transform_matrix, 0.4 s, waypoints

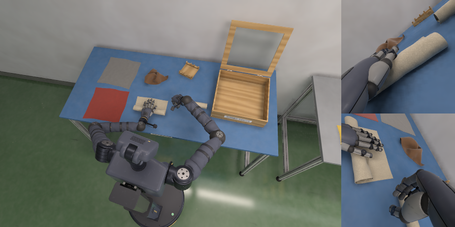R 608 -7 952, 0 0 -100, 60 80 0, 18, tips 15 30 125, 21 63 125, 4 64 125, -12 63 122, -28 66 109. L 552 190 827, 48 6 -88, -87 -10 -48, 29, tips 56 -104 75, 27 -143 97, 4 -153 102, -17 -145 98, -40 -123 85. Base. Camera -147 -277 2341, 43 18 -88, 33 -94 -4
right matrix: -0.800 0.601 -0.001 0.608 0.601 0.800 0.003 -0.007 0.002 0.002 -1.000 0.952; gripper: 0.018; thumb: 0.015 0.030 0.125; index: 0.021 0.063 0.125; middle: 0.004 0.064 0.125; ring: -0.012 0.063 0.122; little: -0.028 0.066 0.109
left matrix: 0.115 -0.871 0.477 0.552 -0.993 -0.100 0.057 0.190 -0.002 -0.480 -0.877 0.827; gripper: 0.029; thumb: 0.056 -0.104 0.075; index: 0.027 -0.143 0.097; middle: 0.004 -0.153 0.102; ring: -0.017 -0.145 0.098; little: -0.040 -0.123 0.085
base: 0.000 0.000 0.000

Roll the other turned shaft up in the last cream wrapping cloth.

right matrix: -0.795 0.606 -0.003 0.608 0.606 0.795 0.003 -0.007 0.004 0.001 -1.000 0.952; gripper: 0.019; middle: 0.004 0.063 0.125; little: -0.028 0.065 0.109
left matrix: 0.113 -0.883 0.455 0.573 -0.994 -0.098 0.056 0.192 -0.005 -0.459 -0.889 0.824; gripper: 0.031; thumb: 0.057 -0.103 0.076; index: 0.027 -0.143 0.098; ring: -0.017 -0.144 0.098
base: -0.001 0.000 0.000
